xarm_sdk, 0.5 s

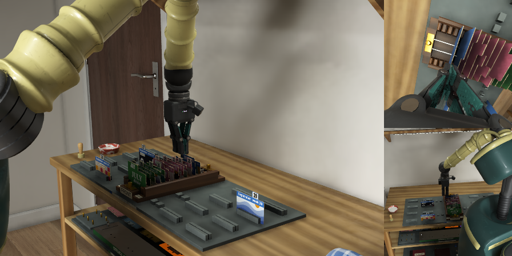R 768 -106 102, 0 0 -100, -94 35 0, 0. Camera -486 -1029 541, 80 56 -24, 57 -82 -2
arm.set_servo_cartesian([768.0, -106.3, 101.7, -179.7, -0.1, -110.7])
arm.set_gripper_position(2)

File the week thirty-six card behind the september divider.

arm.set_servo_cartesian([768.2, -106.5, 101.4, -179.8, -0.1, -110.7])
arm.set_gripper_position(116)
